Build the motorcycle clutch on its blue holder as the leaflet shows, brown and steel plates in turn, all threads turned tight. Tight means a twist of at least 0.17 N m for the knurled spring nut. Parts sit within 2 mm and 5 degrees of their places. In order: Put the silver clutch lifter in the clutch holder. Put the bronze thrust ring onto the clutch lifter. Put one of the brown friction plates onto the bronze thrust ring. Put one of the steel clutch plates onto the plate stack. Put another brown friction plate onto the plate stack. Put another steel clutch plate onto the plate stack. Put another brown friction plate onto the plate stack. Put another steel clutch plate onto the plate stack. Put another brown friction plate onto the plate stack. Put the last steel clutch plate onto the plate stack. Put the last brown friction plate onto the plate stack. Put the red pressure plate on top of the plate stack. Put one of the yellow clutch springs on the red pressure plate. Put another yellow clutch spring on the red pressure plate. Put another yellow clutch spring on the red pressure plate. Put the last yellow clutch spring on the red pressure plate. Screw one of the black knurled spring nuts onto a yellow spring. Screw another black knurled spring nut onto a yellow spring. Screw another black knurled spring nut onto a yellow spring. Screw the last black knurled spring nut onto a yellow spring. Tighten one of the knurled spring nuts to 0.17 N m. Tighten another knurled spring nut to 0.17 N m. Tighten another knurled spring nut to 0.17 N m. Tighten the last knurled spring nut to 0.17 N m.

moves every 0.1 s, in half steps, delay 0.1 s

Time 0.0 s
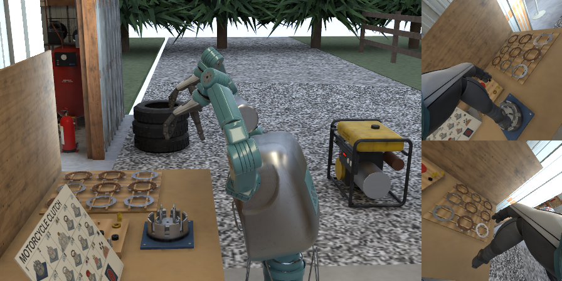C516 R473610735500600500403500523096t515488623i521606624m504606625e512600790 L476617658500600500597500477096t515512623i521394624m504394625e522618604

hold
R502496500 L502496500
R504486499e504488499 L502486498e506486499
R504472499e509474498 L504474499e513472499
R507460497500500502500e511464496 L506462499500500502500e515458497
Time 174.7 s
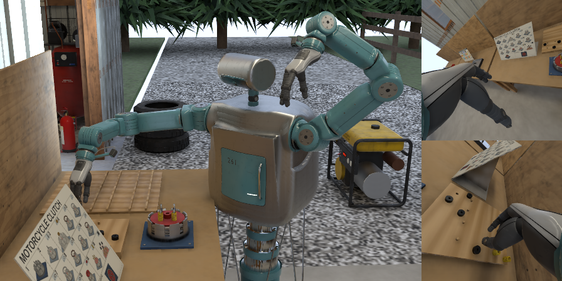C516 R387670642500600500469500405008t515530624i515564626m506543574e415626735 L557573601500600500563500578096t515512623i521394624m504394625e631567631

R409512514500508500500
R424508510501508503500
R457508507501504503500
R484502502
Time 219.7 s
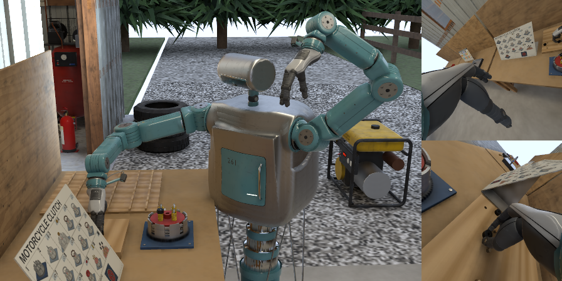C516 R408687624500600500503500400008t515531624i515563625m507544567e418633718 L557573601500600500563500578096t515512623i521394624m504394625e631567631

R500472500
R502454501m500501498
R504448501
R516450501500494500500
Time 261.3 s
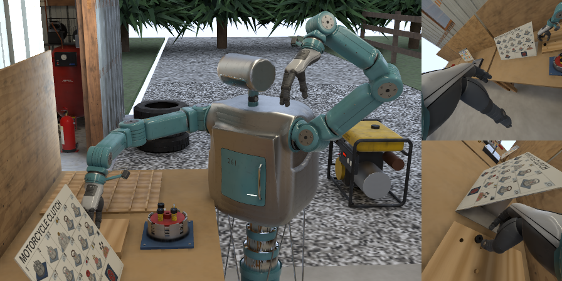C516 R409675600500600500477500403017t515524624i515570625m507544574e426625695 L557573601500600500563500578096t515512623i521394624m504394625e631567631

hold
hold
R503522499
R502544501
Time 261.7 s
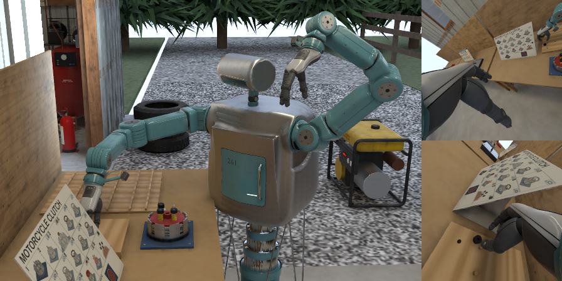C516 R408675599500600500477500403017t515524624i515570625m507544574e427625694 L557573601500600500563500578096t515512623i521394624m504394625e631567631

R502550501
R500542500
R500532500
R500522500
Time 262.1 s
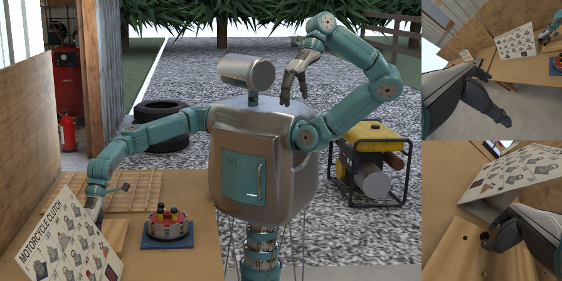C516 R408685600500600500477500403017t515524624i515570625m507544574e428630693 L557573601500600500563500578096t515512623i521394624m504394625e631567631

R500510500
R500504500
hold
hold
Rt500502500i500498500
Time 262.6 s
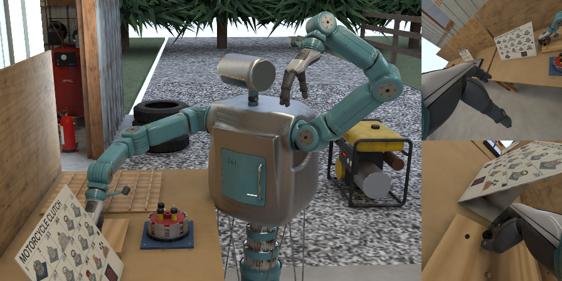C516 R408687600500600500477500403017t515524624i515570625m507544574e428631693 L557573601500600500563500578096t515512623i521394624m504394625e631567631

Rt500504500i500496500
Ri500496500
Rt500504500i500496500
Ri500496500
Rt500503500i500496500
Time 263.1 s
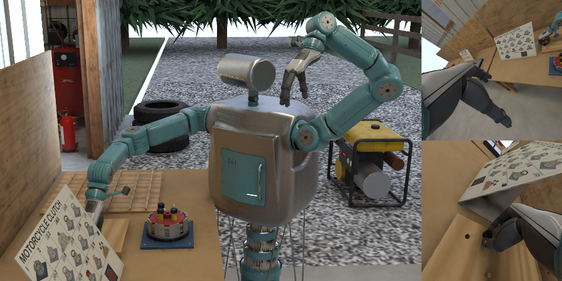C516 R408687600500600500477500403011t515529624i515565625m507544574e428631693 L557573601500600500563500578096t515512623i521394624m504394625e631567631

Rt500503500i500495500
Rt500501500i500498500
Rt500505499i501494498m500500498
Rt501508498i502492497m500500497
Rm500500497
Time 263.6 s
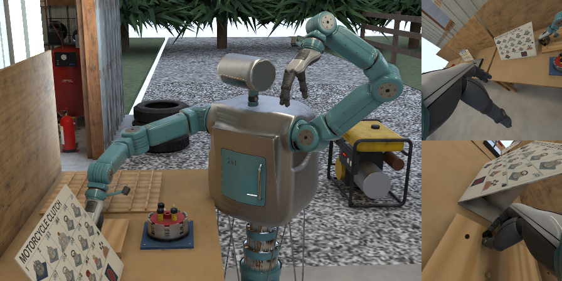C516 R408687600500600500477500403009t515529624i515563625m507544573e428631693 L557573601500600500563500578096t515512623i521394624m504394625e631567631

Rt501510498i501492498m500500497
Rm500500497
Rm500500497
Ri501491498m500500497
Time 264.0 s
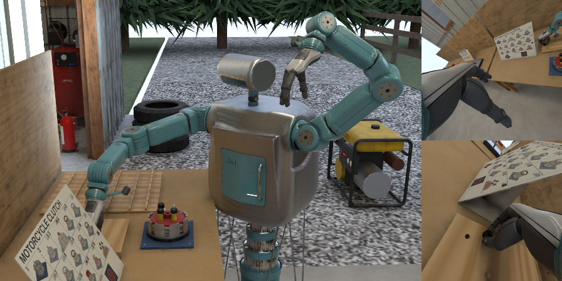C516 R408687600500600500477500403008t515531624i515563625m507544569e428631693 L557573601500600500563500578096t515512623i521394624m504394625e631567631

hold
R500496500m500500497
R500480500
R500458500m500500497
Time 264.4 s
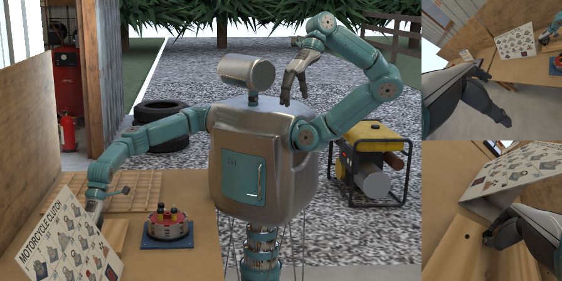C516 R408687600500600500477500403008t515531624i515563626m507544566e428631693 L557573601500600500563500578096t515512623i521394624m504394625e631567631

R503444502e491466506
R510444507500496500500
R530454520500484500500m500501499
R551466536500472500500
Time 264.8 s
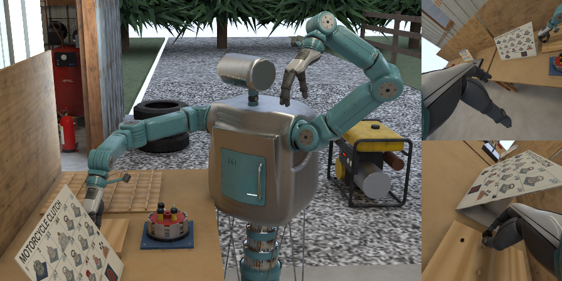C516 R410676600500600500479500402008t515531624i515563626m507544563e426625695 L557573601500600500563500578096t515512623i521394624m504394625e631567631

R565474547501464498500
R574476551501462498500
R577480551501460498500e479492546
R579480552501460498500
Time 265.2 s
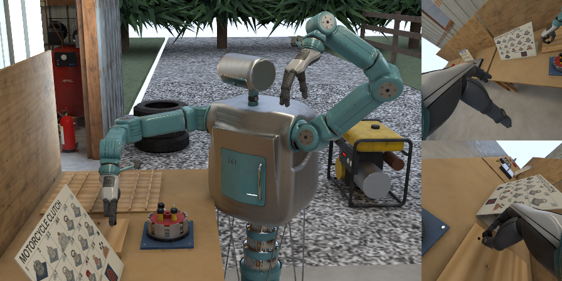C516 R424670610499600500504500400008t515531624i515563626m507545563e421624705 L557573601500600500563500578096t515512623i521394624m504394625e631567631

R576480552501460498500
R576480552501460498500
R576484552500460500500
R577488551500460500500
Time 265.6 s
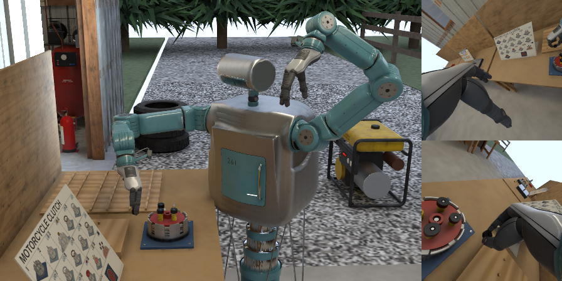C516 R440666621499600500533500405008t515531624i515563626m507545563e418623713 L557573601500600500563500578096t515512623i521394624m504394625e631567631

R577490551501460498500e496496517
R576494552503460499500e497496512
R574496551501460498500e498500511
R571500549501464498500
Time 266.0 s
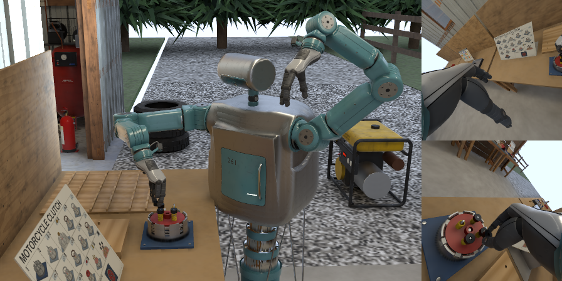C516 R456664632499600500559500419008t515531624i515563626m507545563e417622717 L557573601500600500563500578096t515512623i521394624m504394625e631567631

R558500538501470498500
R543502529501478498500
R523500515501488498500
R508500505
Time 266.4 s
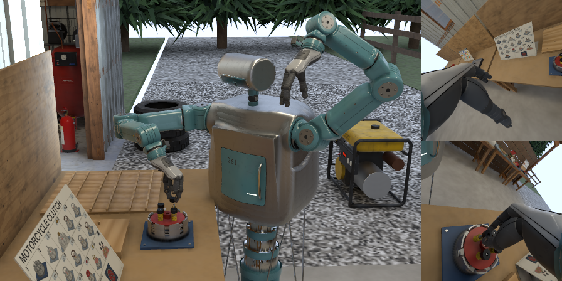C516 R467664640500600500573500432008t515531624i515563626m507545563e416624718 L557573601500600500563500578096t515512623i521394624m504394625e631567631

hold
hold
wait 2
R500510500
R500518500499500502500
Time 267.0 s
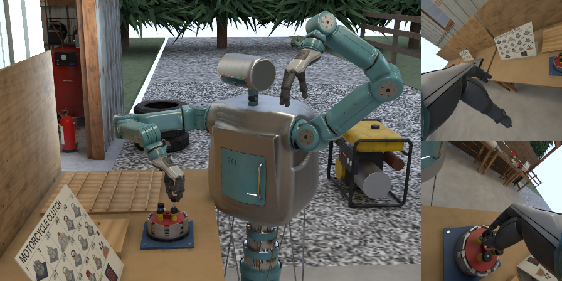C516 R467664640500600500574500432008t515531624i515563626m507545563e417624718 L557573601500600500563500578096t515512623i521394624m504394625e631567631

R500520500
R500516500
R500514500
R500512500
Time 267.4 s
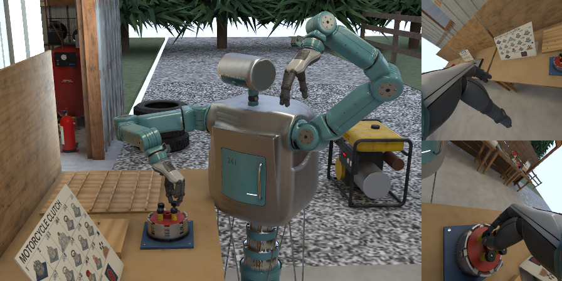C516 R467668640499600500574500432008t515531624i515563626m507545563e417626718 L557573601500600500563500578096t515512623i521394624m504394625e631567631

R500508500
hold
hold
R500506519t500505499i500496499
R498508532t500501500i500500501
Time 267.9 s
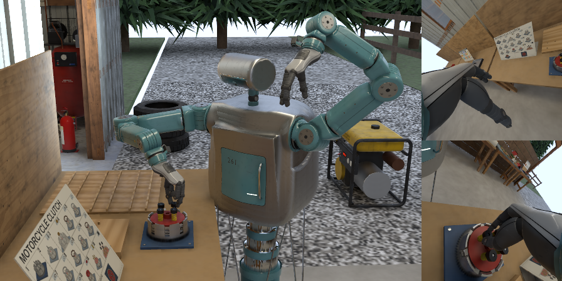C516 R467669640499600499574500432009t515530625i515563626m507545563e417626718 L557573601500600500563500578096t515512623i521394624m504394625e631567631

R492508519t501498500i500499499
R483504493t500495501i500498499
R474502478t500495500i501498498
R472502474t500496500
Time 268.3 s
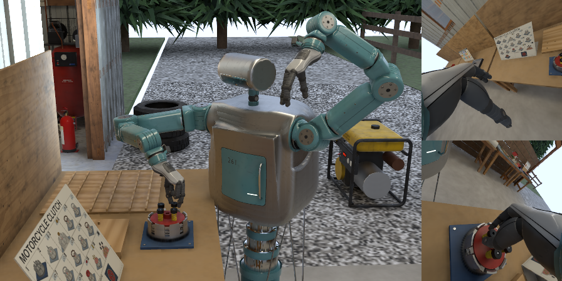C516 R467670643500600499574500433012t515530624i515570626m507545563e416627721 L558573601500600500563500578096t515512623i521394624m504394625e631567631

R498502470t500496500i500496499e505494470
R528500468i500497499e510492456
R534498484500500500500
R525498509i500501500m500499505
